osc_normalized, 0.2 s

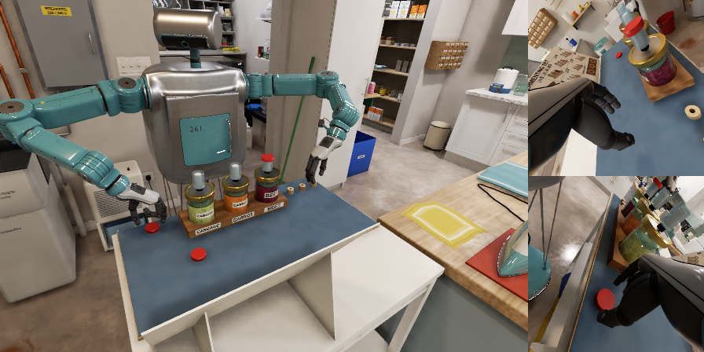R 358 -275 947, -1 0 -100, 33 94 0, 36, tips 15 11 125, 15 82 126, 7 44 74. L 494 249 1041, -1 -2 -100, -32 95 -1, 52, tips 15 -13 125, 22 -80 125, 4 -80 126. Base. Camera 1086 -331 1480, -74 46 -49, 51 86 4

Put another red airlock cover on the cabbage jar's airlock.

[0.000, 0.000, 0.000, 0.000, 0.000, 0.000, 0.24, 0.000, 0.000, 0.000, 0.000, 0.000, 0.000, 0.000, 0.000, 0.000, 0.038, 0.058, -0.076, 0.007, 0.003, -0.059, -0.09, 0.000, 0.000, 0.000, 0.000, 0.000, 0.000, 0.000, 0.000, 0.000, 0.000, 0.000, 0.000]
